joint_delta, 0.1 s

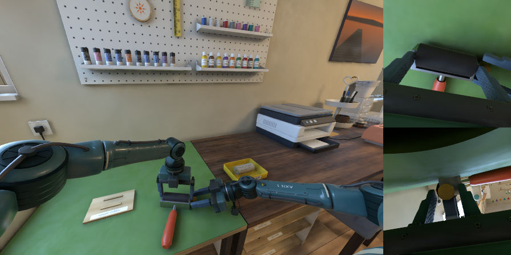R joints 58 67 -85 107 -33 23 -86, 464 -151 788, 36 85 -38, -92 38 0, 39. L joints 101 -8 -115 62 113 -73 -139, 492 -85 806, 0 0 -100, -38 -92 0, 110. Torso joints 267. Base. Camera 118 -28 1234, 89 -28 -36, -30 -95 0

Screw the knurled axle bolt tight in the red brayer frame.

R500503501502501500501502 L501501501503500501503501 B500500500
